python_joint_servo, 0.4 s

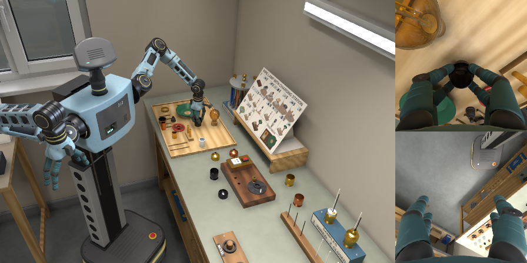R joints 37 135 -9 116 -42 102 102, 270 -389 425, 0 0 -100, 0 100 0, 112, tips 19 -66 131, 19 66 131, -19 66 131, -19 -66 131. L joints 45 120 -88 112 -81 48 -98, 210 561 53, 0 0 -100, 6 -100 0, 23, tips 20 20 130, 19 -20 131, -19 -19 131, -19 20 131. Torso joints 765. Base. Camera 1037 -860 1175, -41 69 -59, 86 51 0
right.servo_j([0.638, 2.351, -0.155, 2.019, -0.734, 1.779, 1.787])
right.gripper.move(0.112)
right.move_thumb(0.019, -0.066, 0.131)
right.move_index(0.019, 0.066, 0.131)
right.move_middle(-0.019, 0.066, 0.131)
right.move_ring(-0.019, -0.066, 0.131)
left.servo_j([0.792, 2.098, -1.530, 1.949, -1.416, 0.841, -1.710])
left.gripper.move(0.023)
left.move_thumb(0.020, 0.020, 0.130)
left.move_index(0.019, -0.020, 0.131)
left.move_middle(-0.019, -0.019, 0.131)
left.move_ring(-0.019, 0.020, 0.131)
torso.move(0.765)
base.move(0.000, 0.000, 0.000)

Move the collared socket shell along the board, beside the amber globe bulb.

left.gripper.move(0.037)
left.move_thumb(0.018, 0.027, 0.132)
left.move_index(0.019, -0.027, 0.131)
left.move_middle(-0.019, -0.028, 0.132)
left.move_ring(-0.019, 0.028, 0.132)
